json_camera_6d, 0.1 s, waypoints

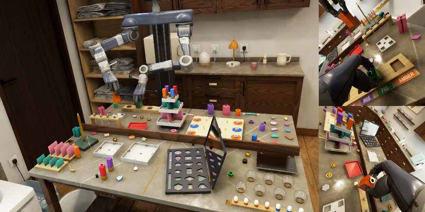R -269 -82 1554, 11 92 37, 49 27 -83, 28, tips 15 24 124, 24 67 126, 6 67 125, -10 43 56, -22 41 51. L -146 -18 1788, 7 91 41, 36 -40 84, 29, tips 15 -24 124, 24 -69 125, 6 -69 125, -10 -43 56, -22 -42 51. Base. Camera 752, -9 -91 -40
{"right": {"position": [-0.269, -0.082, 1.554], "rotation": [0.862, -0.276, 0.426, 0.494, 0.267, -0.827], "gripper": 0.028, "thumb": [0.015, 0.024, 0.124], "index": [0.024, 0.067, 0.126], "middle": [0.006, 0.067, 0.125], "ring": [-0.010, 0.043, 0.056], "little": [-0.022, 0.041, 0.051]}, "left": {"position": [-0.146, -0.018, 1.788], "rotation": [-0.931, -0.090, 0.354, 0.360, -0.402, 0.842], "gripper": 0.029, "thumb": [0.015, -0.024, 0.124], "index": [0.024, -0.069, 0.125], "middle": [0.006, -0.069, 0.125], "ring": [-0.010, -0.043, 0.056], "little": [-0.022, -0.042, 0.051]}, "base": [0.000, 0.000, 0.000]}

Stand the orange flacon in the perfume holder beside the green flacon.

{"right": {"position": [-0.269, -0.082, 1.554], "rotation": [0.865, -0.274, 0.421, 0.489, 0.271, -0.829], "gripper": 0.013, "thumb": [0.017, 0.046, 0.118], "index": [0.022, 0.054, 0.122], "middle": [0.006, 0.058, 0.122], "ring": [-0.010, 0.043, 0.056], "little": [-0.021, 0.041, 0.051]}, "left": {"position": [-0.145, -0.019, 1.788], "rotation": [-0.929, -0.093, 0.359, 0.364, -0.403, 0.840], "gripper": 0.035, "thumb": [0.015, -0.020, 0.124], "index": [0.024, -0.072, 0.125], "middle": [0.006, -0.072, 0.125], "ring": [-0.011, -0.043, 0.055], "little": [-0.021, -0.041, 0.052]}, "base": [0.000, 0.000, 0.000]}
